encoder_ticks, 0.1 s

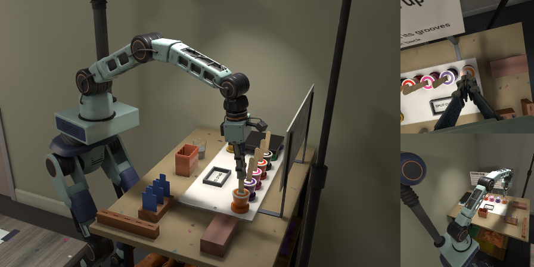R joints 0 55 1 50 2 68 -20, 727 18 147, 13 5 -99, 34 -94 -1, 1. Torso joints 328. Base. Camera 1317 -922 775, -57 71 -41, 77 64 2
2049,2674,2059,2616,2074,2819,1822,1,328,0,0,2048

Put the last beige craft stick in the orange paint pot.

2049,2678,2059,2619,2073,2811,1821,0,328,0,0,2048
